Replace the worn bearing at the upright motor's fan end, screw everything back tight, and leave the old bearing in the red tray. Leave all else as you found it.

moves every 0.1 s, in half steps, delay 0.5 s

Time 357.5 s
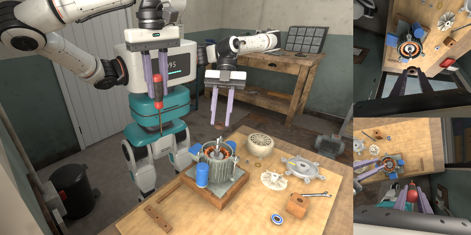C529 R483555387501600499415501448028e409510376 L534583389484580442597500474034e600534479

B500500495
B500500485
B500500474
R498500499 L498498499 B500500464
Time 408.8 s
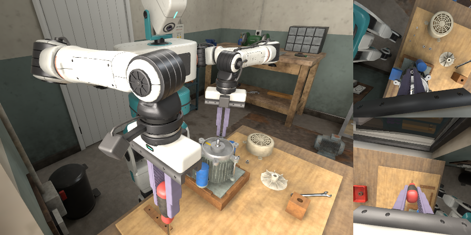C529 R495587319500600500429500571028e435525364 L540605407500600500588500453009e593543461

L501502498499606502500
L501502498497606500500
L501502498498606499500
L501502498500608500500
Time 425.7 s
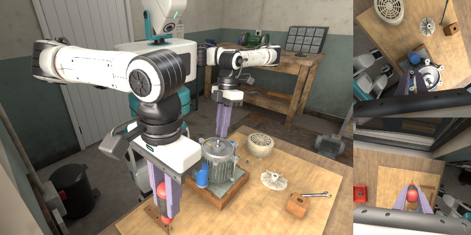C529 R495587319500600500429500570028e435525364 L541605407493598480554487417019e600546472

L500500500509394521500
L500500500508394520500e500494500
L500500500507394522500
L500500500507394522500
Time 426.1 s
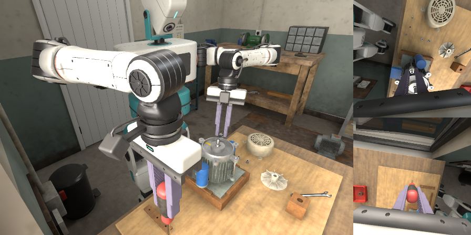C529 R495587319500600500429500571028e435525364 L540606407493598480598504482019e600546472

L500500500508394523500e498498499
L500500500509394521500
L500500500508394520500
L499500502506402519491e500492503
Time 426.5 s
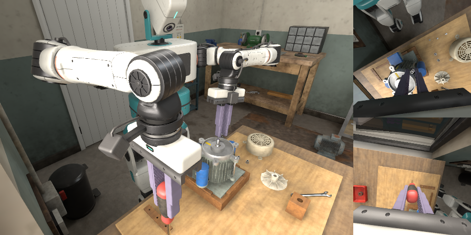C529 R495587319500600500429500571028e435525364 L540605407493598480579517559019e600546472

L499500502504440512500
L500500500501480506500
hold
L500500500500500500497
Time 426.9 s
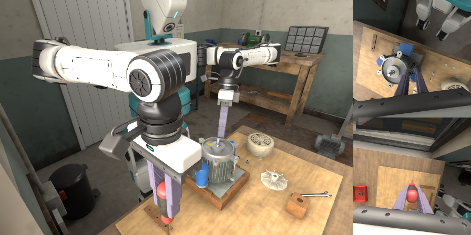C529 R495587319500600500429500570028e435525364 L541605407493598481507520598019e599545472

hold
L500500500500508497500
L500500500497546490500
L500500500493586483500
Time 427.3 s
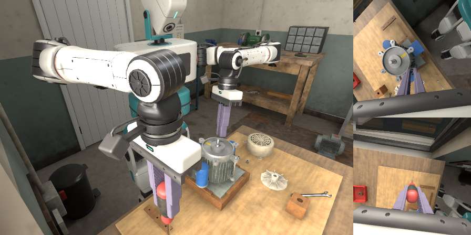C529 R495587319500600500429500571028e435525364 L540605407493598480470517594011e599545472

L500500500492602480500
L500500500491606479500
L501500498491606479500e502498504
L501500498491606479500
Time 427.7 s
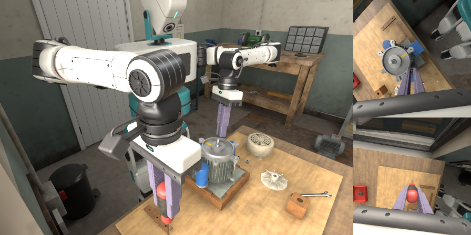C529 R495587319500600500429500571028e435525364 L540605407493598481477517596010e599545472

L501500498493606478500
L500500500493606478500
L500500500491606479500e502500504
L500500500491606479500
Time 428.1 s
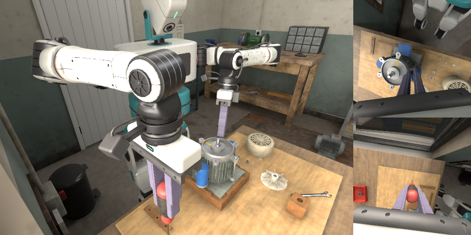C529 R495587319500600500429500570028e435525364 L540605407493598480553520582010e600546472

L500500500492604480500
L500502500492604480500
L500502500491606479500e498500499
L500500500492606477500
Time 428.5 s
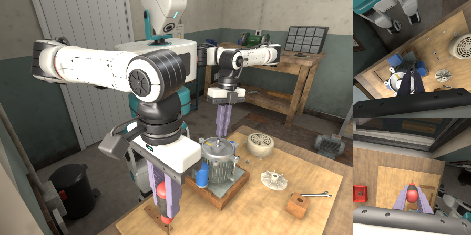C529 R495587319500600500429500571028e435525364 L540605407493598481598510516010e599546472

L500500500492606477500
L500500500492606477500
L501500498491606479500e498500499
L501500498491606479500
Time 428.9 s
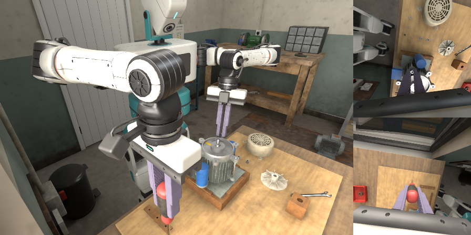C529 R495587319500600500429500571028e435525364 L540605407492598480580494440010e600547472

L501500498491606479500
L501500498492606477500e502498501
L501500498492606477500
L501500498491606479500
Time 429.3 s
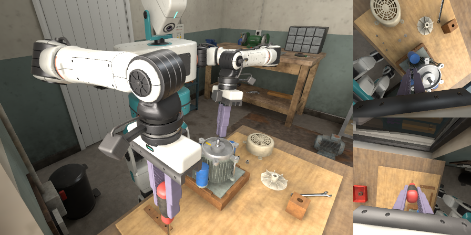C529 R495587319500600500429500570028e435525364 L540605407493598481509481402010e599547472

L501500498492606480500
L501502498492606480500e498498499
L500502500491606479500
L500502500491598481500
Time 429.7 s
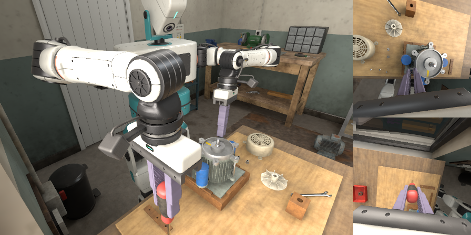C529 R495587319500600500429500570028e435525364 L540605407493598481433481428010e599547472

L500502500496560488500
L500500500498520496500
hold
L500500500500500500500
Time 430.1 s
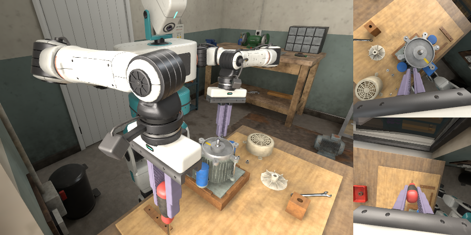C529 R495587319500600500429500571028e435525364 L540605407493598481400493501010e600548472

hold
L500500500500500500509
hold
hold
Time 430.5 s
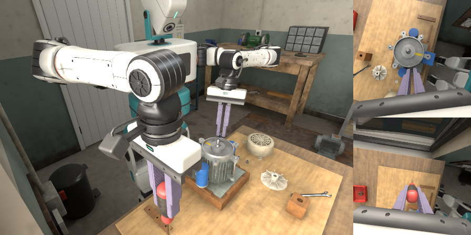C529 R495587319500600500429500571028e435525364 L540605407493598480407501538009e600548472

hold
L500500500500492500500
L500500500504454508500
L500500500507416517500e498494499
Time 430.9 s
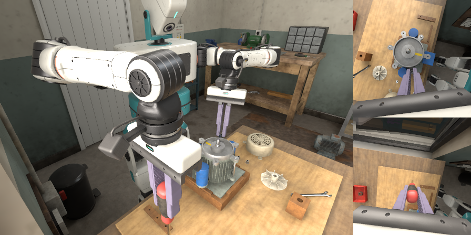C529 R495587319500600500429500571028e435525364 L540605407493598481407500538009e600548472

L500500500507398522500
L500500500507394522500
L500500500508394520500
L500500500508394520500e500494500
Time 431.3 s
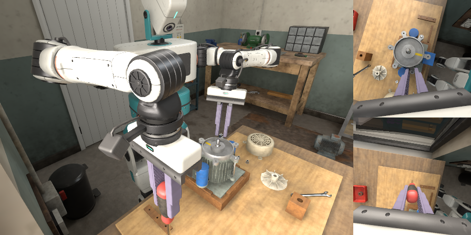C529 R495587319500600500429500571028e435525364 L540605407493598480405500531018e599548472

L500500500507394522500
L500500500507394522500
L500500500509394521500
L500500500509394521500e500492500
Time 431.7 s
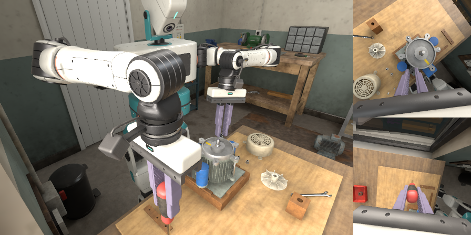C529 R495587319500600500429500571028e435525364 L540605407493598480412484456018e599548472

L500500500508394520500
L500500500508394520500
L500500500507396522500
L500500500507396522500
